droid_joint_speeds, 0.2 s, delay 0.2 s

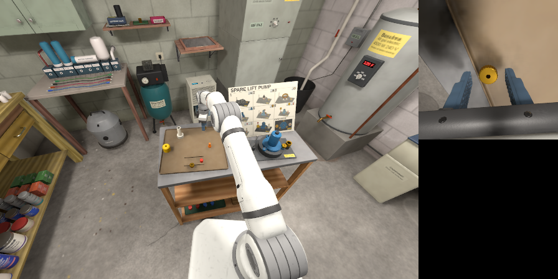R joints -18 67 49 0 64 -66, 754 232 36, 0 0 -100, -100 9 0, 46. Torso joints 500. Base. Camera 3 155 730, 67 4 -74, 6 -100 0

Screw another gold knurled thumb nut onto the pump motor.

[0.00, 0.01, -0.01, 0.00, 0.00, 0.00, 0.83, 0.000, 0.000, 0.000, 0.00]
